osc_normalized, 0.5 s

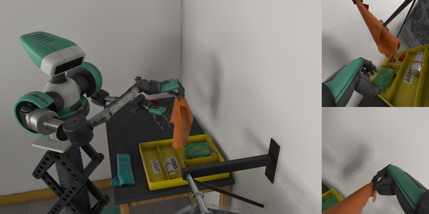R 578 126 438, 40 42 -81, 56 59 58, 0, tips 15 50 122, 22 59 126, 4 44 124, -13 47 122, -28 49 109. L 466 270 161, 49 -10 -87, -85 18 -50, 41, tips 15 -19 124, 21 -75 125, 4 -74 125, -13 -75 122, -27 -77 109. Base. Camera 923 -1144 1069, -29 84 -47, 95 31 -3

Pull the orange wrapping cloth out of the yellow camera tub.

[0.000, 0.000, 0.000, 0.000, 0.000, 0.000, 1.00, 0.000, 0.000, 0.000, 0.000, 0.000, 0.000, 0.000, 0.000, 0.000, 0.000, 0.000, 0.000, 0.000, 0.000, 0.000, 0.000, 0.000, 0.000, 0.000, 0.000, 0.000, 0.17, 0.000, 0.000, 0.000, 0.000, 0.000, 0.000, 0.000, 0.000, 0.000, 0.000, 0.000, 0.000, 0.000, 0.000, 0.000, 0.000, 0.000, 0.000]
